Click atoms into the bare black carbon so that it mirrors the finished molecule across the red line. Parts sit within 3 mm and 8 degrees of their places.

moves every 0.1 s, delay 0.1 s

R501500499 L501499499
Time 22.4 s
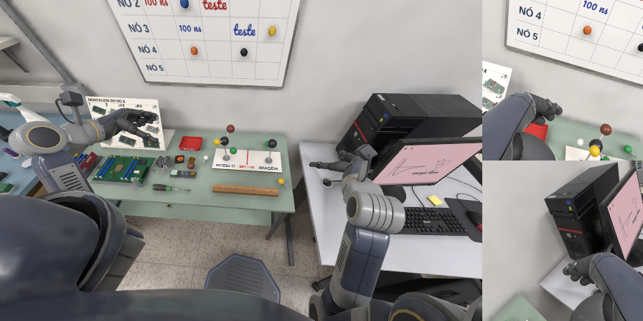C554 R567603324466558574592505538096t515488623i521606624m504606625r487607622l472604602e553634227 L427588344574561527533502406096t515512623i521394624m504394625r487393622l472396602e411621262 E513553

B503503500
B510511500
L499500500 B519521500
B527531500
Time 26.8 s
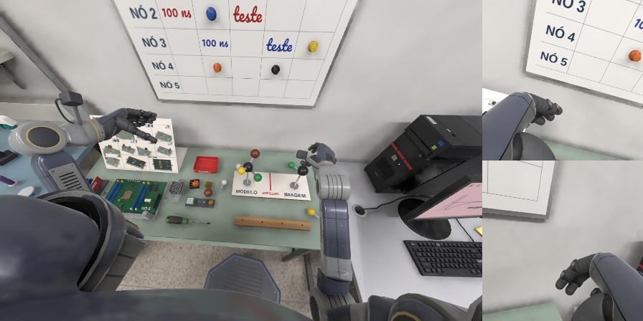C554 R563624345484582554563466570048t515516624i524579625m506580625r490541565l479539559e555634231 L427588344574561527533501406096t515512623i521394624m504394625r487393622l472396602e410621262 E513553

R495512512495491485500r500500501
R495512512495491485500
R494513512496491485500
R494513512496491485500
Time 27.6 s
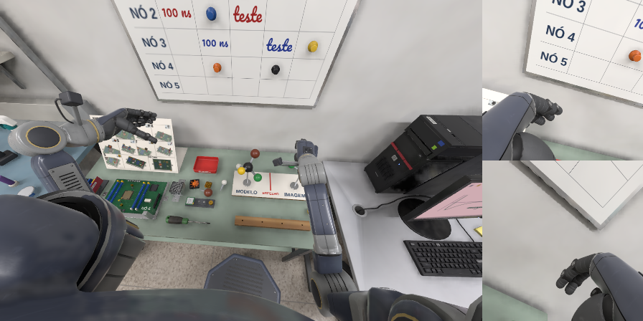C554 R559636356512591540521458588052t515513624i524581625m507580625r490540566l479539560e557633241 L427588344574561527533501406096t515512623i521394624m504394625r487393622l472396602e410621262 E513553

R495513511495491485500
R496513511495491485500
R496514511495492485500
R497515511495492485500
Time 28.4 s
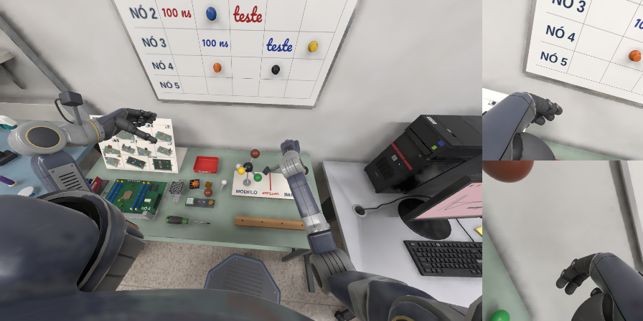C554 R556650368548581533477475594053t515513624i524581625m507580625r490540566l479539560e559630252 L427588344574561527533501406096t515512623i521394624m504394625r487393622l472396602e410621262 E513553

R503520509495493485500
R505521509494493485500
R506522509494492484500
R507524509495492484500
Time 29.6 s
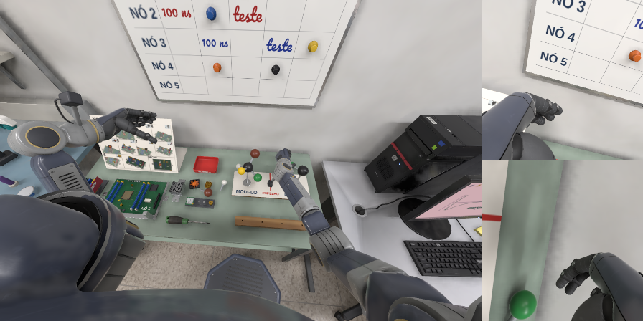C554 R563675377574558535453507588053t515513624i524581625m507580625r490540566l479539560e560624264 L427588344574561527533501406096t515512623i521394624m504394625r487393622l472396602e410621262 E513553

R503505500
R508517502
R511524503
R511525504501501500500
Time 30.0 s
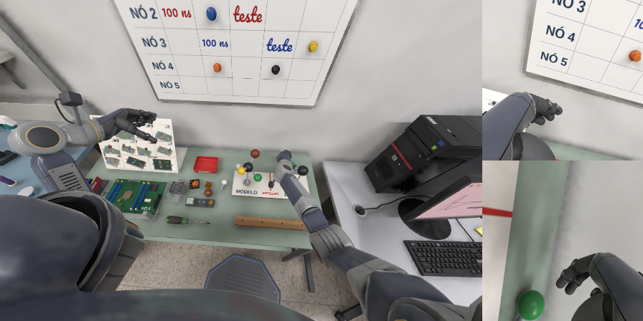C554 R566680378574558534454507588053t515513624i524581625m507580625r490540566l479539560e560624265 L427588344574561527533501406096t515512623i521394624m504394625r487393622l472396602e411621262 E513553

R508520503
R506512501
R504506500500500501500
hold
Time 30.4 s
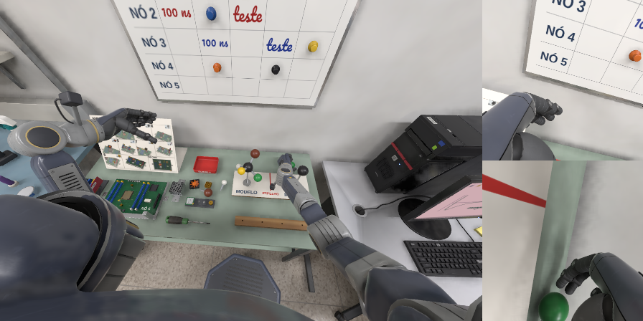C554 R569688379574558534454506589053t515513624i524581625m507580625r490540566l479539560e559620270 L427588344574561527533501406096t515512623i521394624m504394625r487393622l472396602e410621262 E513553

hold
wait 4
R501499498
hold
hold
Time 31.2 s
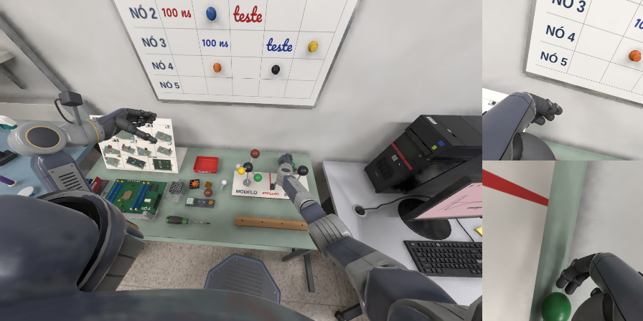C554 R569688379574558534454506589053t515513624i524581625m507580625r490540566l479539560e559620271 L427588344574561527533501406096t515512623i521394624m504394625r487393622l472396602e410621262 E513553

R500499498
hold
Rt500504500i500497500m500497500
R500500499t500513500i500488500m500489500
R500501499i500488500m500489500
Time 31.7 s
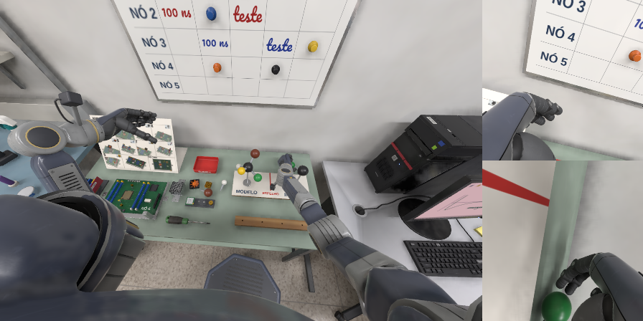C554 R569688379574558534454506589049t515515624i524579625m507579625r490540566l479539560e559620271 L427588344574561527533501406096t515512623i521394624m504394625r487393622l472396602e410621262 E513553

Rt500511500i500489500m500489500
R501500499t500501500i500500499m500501500
Rt501508498i499499499m499499499r500500498l500500498
Rt502514497i499497499m499497498r500500497l501500497
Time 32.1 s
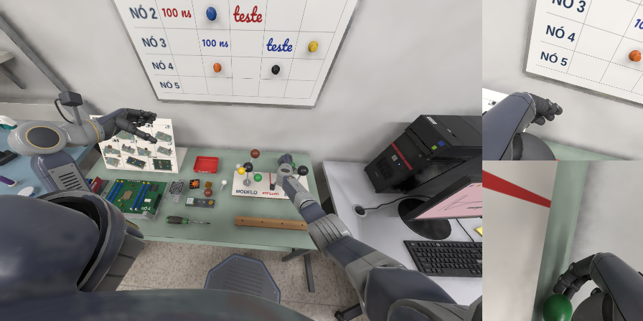C554 R569688379574558534454506589035t514520625i524570626m507571626r490540566l479539560e559620271 L427588344574561527533501406096t515512623i521394624m504394625r487393622l472396602e411621262 E513553

Ri499495499m500495498r500500497
Rt502513497i499491498m500492498r500500497l501501497
R500497499r500500497
R499493498r500500497l500500498
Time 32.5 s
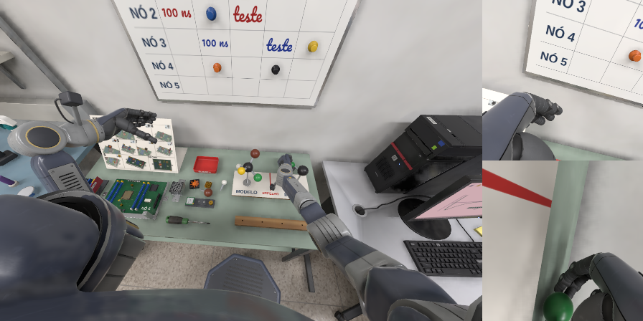C554 R569689379574558534454506589034t515523624i523571625m506572625r490540562l479540556e559620271 L427588344574561527533501406096t515512623i521394624m504394625r487393622l472396602e411621262 E513553

R497487497t501514497i500493499r500500497l500500498
R496482496
R495477496m500494498r500501497l500501498
R494476495
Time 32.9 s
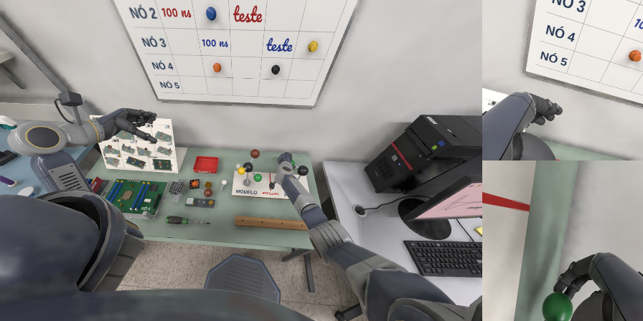C554 R567682378574558534454506589034t515522624i524571625m506571625r490540559l479540553e560622268 L427588344574561527533501406096t515512623i521394624m504394625r487393622l472396602e410621262 E513553

R496484497
Rr499501499l500501499
hold
R501499499
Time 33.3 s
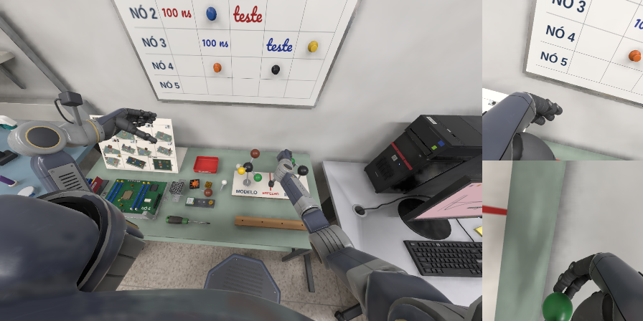C554 R565677378574558534454506589034t515522624i524571625m506571625r490542557l478541552e560624265 L427588344574561527533501406096t515512623i521394624m504394625r487393622l472396602e411621262 E513553

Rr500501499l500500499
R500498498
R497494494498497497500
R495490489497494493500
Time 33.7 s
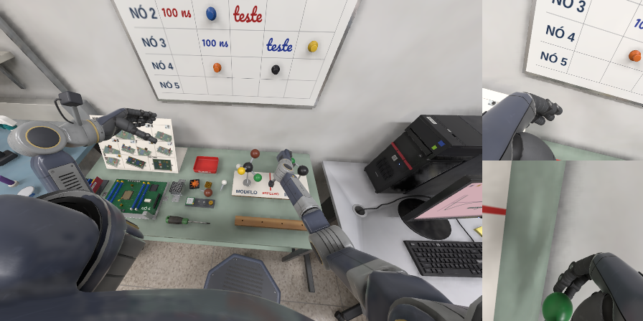C554 R565677377574558534454507588034t515522624i524571625m506571625r490543556l478542551e560624265 L427588344574561527533501406096t515512623i521394624m504394625r487393622l472396602e410621262 E513553

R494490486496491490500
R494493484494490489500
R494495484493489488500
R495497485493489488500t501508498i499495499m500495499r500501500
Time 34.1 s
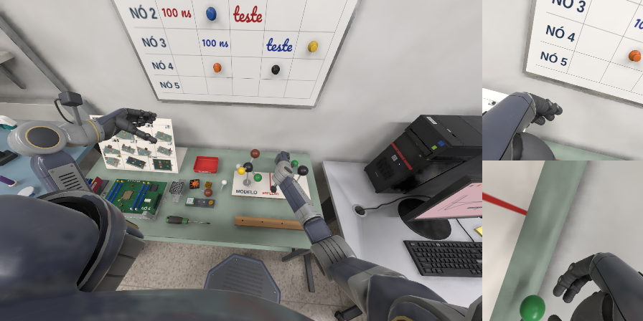C554 R562673372577549541444521580018t516533622i524566624m506566623r490543556l478542551e561627259 L427588344574561527533501406096t515512623i521394624m504394625r487393622l472396602e410621262 E513553

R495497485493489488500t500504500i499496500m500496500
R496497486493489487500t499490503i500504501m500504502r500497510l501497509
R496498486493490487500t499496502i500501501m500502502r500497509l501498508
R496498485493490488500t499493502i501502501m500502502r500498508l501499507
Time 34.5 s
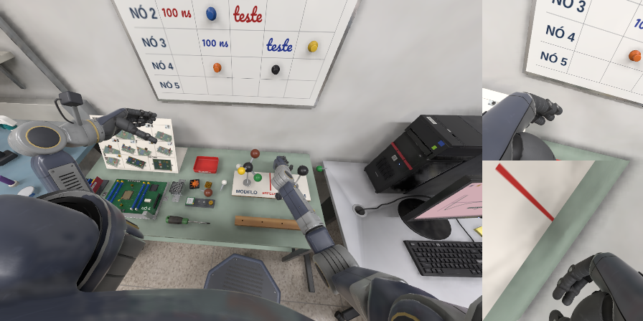C554 R560671366578539550437541566017t516533623i523565625m506565624r490541561l478539555e562629253 L427588344574561527533501406096t515512623i521394624m504394625r487393622l472396602e410621262 E513553

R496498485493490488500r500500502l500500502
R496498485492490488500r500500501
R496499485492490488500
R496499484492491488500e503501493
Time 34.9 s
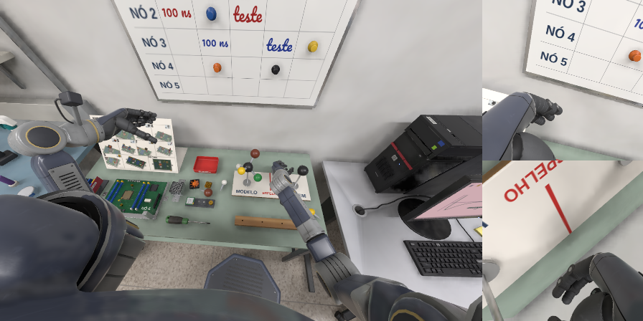C554 R557670360576530558438560550021t515529624i524565625m506566625r490540566l478539559e562630248 L427588344574561527533501406096t515512623i521394624m504394625r487393622l472396602e410621262 E513553

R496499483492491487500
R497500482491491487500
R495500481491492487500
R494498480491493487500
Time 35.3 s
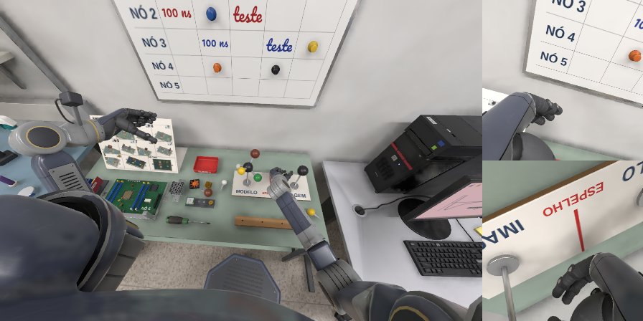C554 R555670353572524565445577533021t515529624i524565625m506566625r490540566l478539559e563631244 L427588344574561527533501406096t515512623i521394624m504394625r487393622l472396602e411621262 E513553

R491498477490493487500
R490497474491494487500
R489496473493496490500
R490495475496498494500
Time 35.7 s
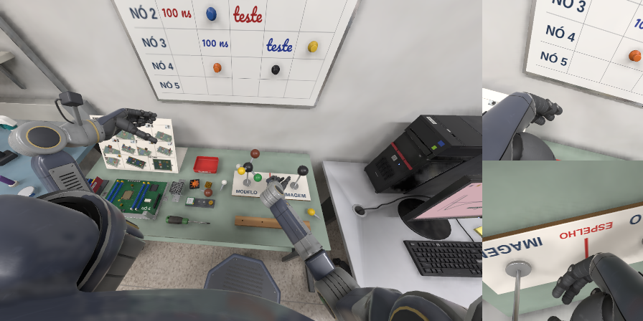C554 R551669343569519569459590516021t515529624i524565625m506566625r490540566l478539559e561632239 L427588344574561527533501406096t515512623i521394624m504394625r487393622l472396602e411621262 E513553

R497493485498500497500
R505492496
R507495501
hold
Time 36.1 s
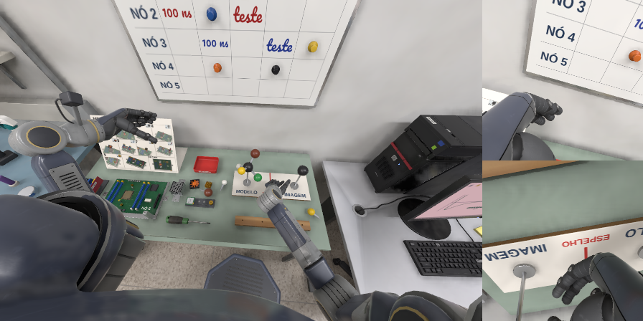C554 R550666338570518569463592513021t515529624i524565625m506566625r490540566l478539559e560633236 L427588344574561527533501406096t515512623i521394624m504394625r487393622l472396602e411621263 E513553

R501499499
hold
R500498497500500501500t500496500i500504500m500503500
R502492488498499504500t500487500i500512500m500512500
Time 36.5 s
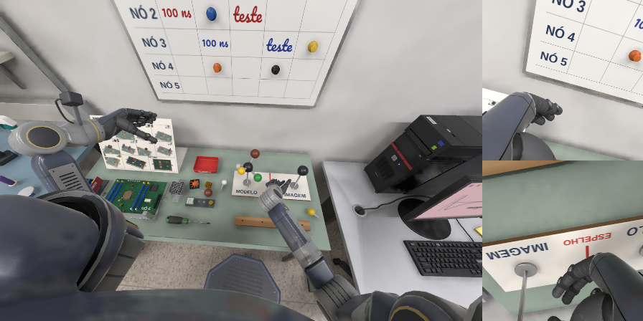C554 R551666338570518569463592513022t515529624i524565625m506566625r490540566l478539559e560633235 L427588344574561527533501406096t515512623i521394624m504394625r487393622l472396602e411621262 E513553

R505484478495497507500t500485500i500515500m500515500
R506479471493495509500
R506477468492494511500
R507476467492493511500
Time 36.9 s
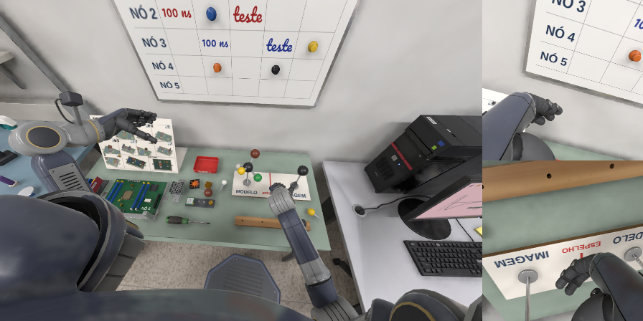C554 R552659328563532571452587503051t515514624i524580625m506580626r490540566l478539559e555634225 L427588344574561527533501406096t515512623i521394624m504394625r487393622l472396602e411621262 E513553

R508476467493491510500
R507478470494492507500
R506482474496494504500
R504490484498497502500
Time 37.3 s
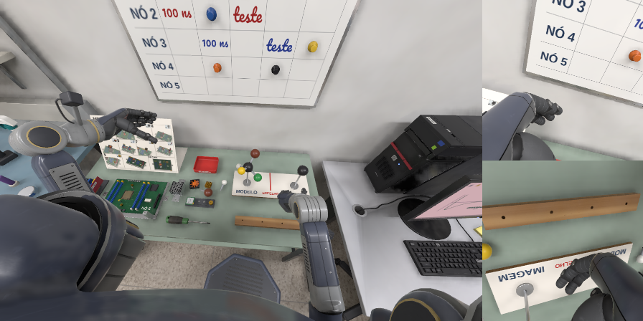C554 R554650315548547574441580488053t515513624i524581625m506581626r490540566l478539559e548632215 L427588344574561527533501406096t515512623i521394624m504394625r487393622l472396602e411621263 E513553

R502497494
hold
hold
hold
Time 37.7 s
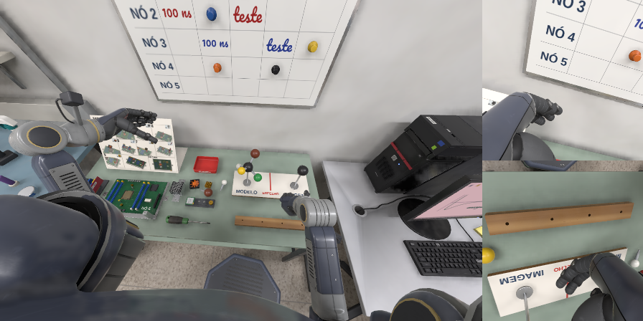C554 R555648313546548574440579486053t515513624i524581625m506581626r490540566l478539559e546632212 L427588345574561527533501406096t515512623i521394624m504394625r487393622l472396602e411621263 E513553

hold
R513503492498499502500
R528506486495498505500
R538509482491497507500
R543510480489496509500
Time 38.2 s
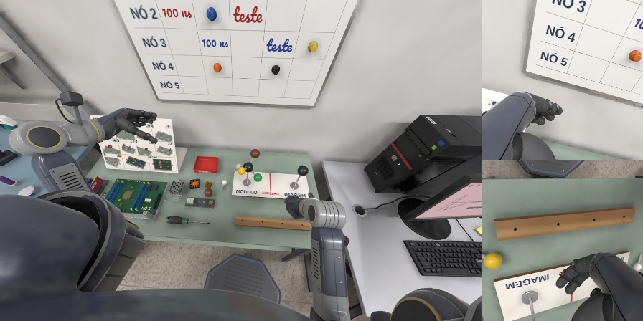C554 R560650310544553573438576482053t515513624i524581625m506581626r490540566l478539559e544631212 L427588344574561527533501406096t515512623i521394624m504394625r487393622l472396602e411621263 E513553

R544510480489496510500
R542509481489496510500
R536508482491497508500
R529507485494499505500
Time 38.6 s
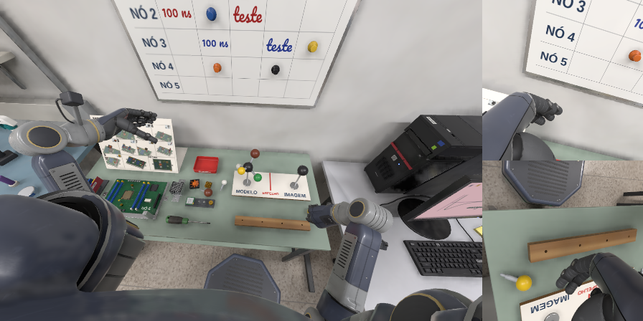C554 R578655301530570565430562466053t515513624i524581625m506581626r490540566l478539559e547633221 L427588345574561527533501406096t515512623i521394624m504394625r487393622l472396602e410621263 E513553

R516504491496500502500
R505501497
hold
hold
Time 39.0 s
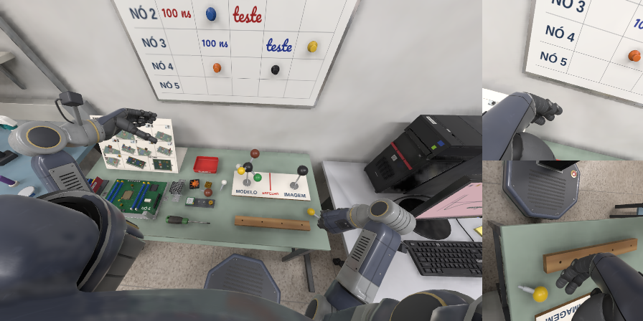C554 R586657297526575561427557461053t515513624i524581625m506581626r490540566l478539559e550634225 L427588344574561527533502406096t515512623i521394624m504394625r487393622l472396602e410621263 E513553

hold
hold
B498500501
B493498505
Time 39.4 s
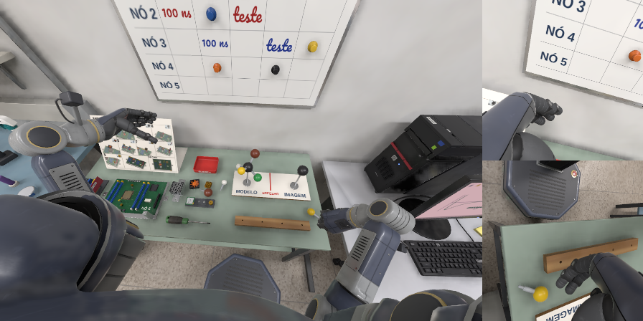C554 R586657297526575561427557461053t515513624i524581625m506581626r490540566l478539559e550634225 L427588344574561527533501406096t515512623i521394624m504394625r487393622l472396602e410621263 E513553

B486495511
B478492517
B471490522
B464487527
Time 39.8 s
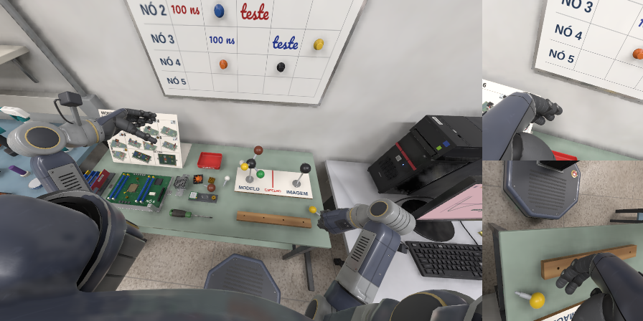C554 R586657296527575561427557461053t515513624i524581625m506581626r490540566l478539559e550633224 L427588343574561527533501406096t515512623i521394624m504394625r487393622l472396602e411621263 E513553

B458485531
B453483535
B448481539
B444479543
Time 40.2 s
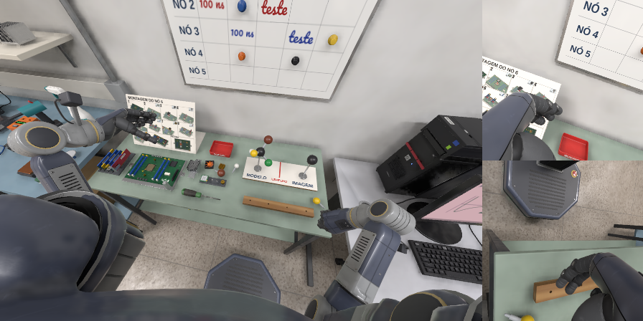C554 R586657297527575561427557462053t515513624i524581625m506581626r490540566l478539559e550634226 L427588344574561527533501406096t515512623i521394624m504394625r487393622l472396602e411621266 E513553

B441478545
B438477547
B436476549
B435476550
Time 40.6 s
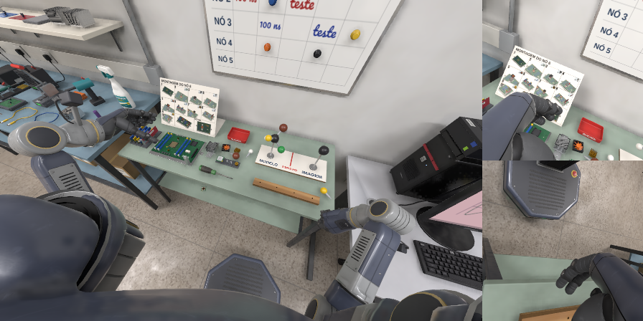C554 R586657297527575561427557462053t515513624i524581625m506581626r490540566l478539559e550634224 L427588344574561527533501406096t515512623i521394624m504394625r487393622l472396602e411621262 E513553

B435476549
B436476548
B438476547
B440478546
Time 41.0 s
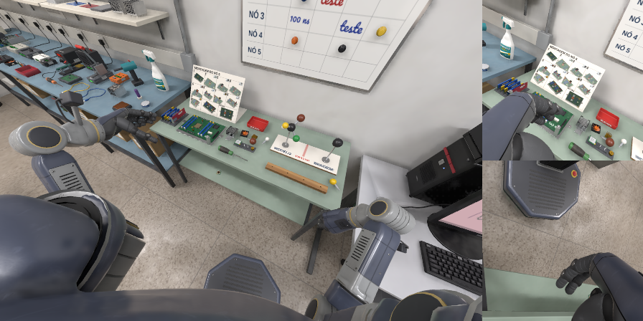C554 R586657298527575561427557462053t515513624i524581625m506581626r490540566l478539559e550634228 L427588345574561527533501406096t515512623i521394624m504394625r487393622l472396602e411621268 E513553

B443479543
B447481540
B452483536
B458485532
